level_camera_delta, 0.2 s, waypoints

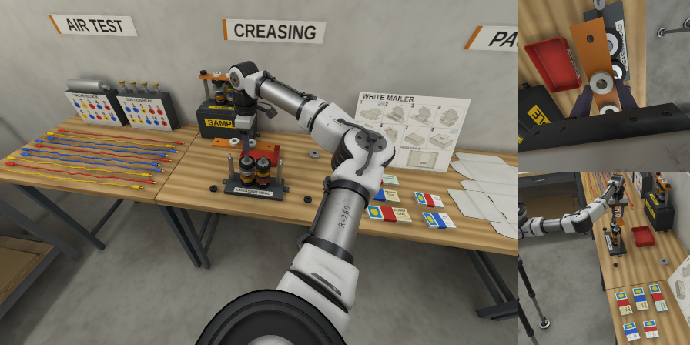R -39 417 561, 0 100 0, -17 0 -99, 42. Base. Head 8 45. Camera 1462, 0 71 71, 100 0 0

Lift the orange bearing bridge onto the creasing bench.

R474498519501500500490 B500500500
